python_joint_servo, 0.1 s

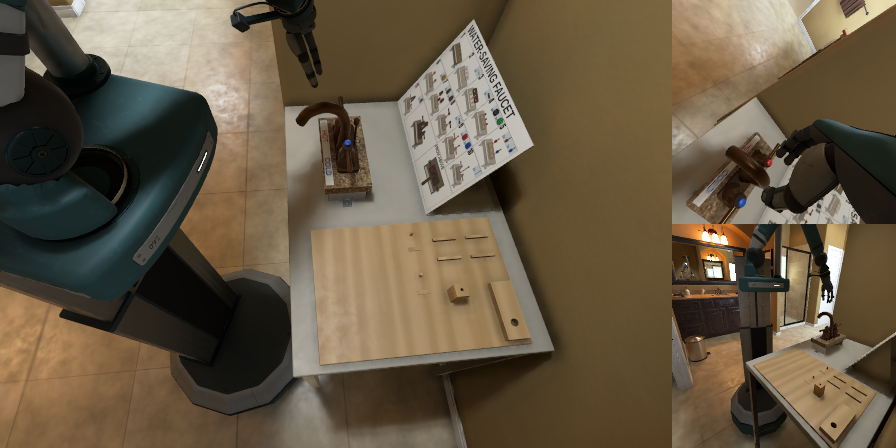R joints -70 25 125 5 -44, 223 420 311, 37 -20 -91, -26 92 -31, 44, tips 15 18 124, 24 76 126, 6 76 125. Torso joints 891. Base. Camera 408 -139 772, -10 46 -88, 97 26 2
arm.servo_j([-1.227, 0.429, 2.189, 0.095, -0.764])
arm.gripper.move(0.044)
arm.move_thumb(0.015, 0.018, 0.124)
arm.move_index(0.024, 0.076, 0.126)
arm.move_middle(0.006, 0.076, 0.125)
torso.move(0.891)
base.move(0.000, 0.000, 0.000)

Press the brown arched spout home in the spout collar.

arm.servo_j([-1.228, 0.488, 2.046, 0.357, -0.763])
arm.move_index(0.024, 0.075, 0.126)
